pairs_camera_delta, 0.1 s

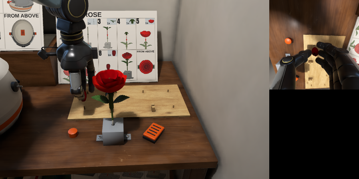R -175 3 703, -1 80 60, -5 -60 80, 20, tips 0 -20 175, 30 16 177, 0 24 178, -30 16 177. Base. Camera 482, 1 -83 -55

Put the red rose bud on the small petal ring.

position x=+8 y=-36 z=-29 rotation rx=-0.2 ry=+0.0 rz=+0.0 grip=-15 thumb thumb_x=+0 thumb_y=+6 thumb_z=-2 index index_x=+0 index_y=+0 index_z=+0 middle middle_x=+0 middle_y=-9 middle_z=-3 ring ring_x=+0 ring_y=+0 ring_z=+0 | base forward=+0 left=+0 turn_left=+0.0
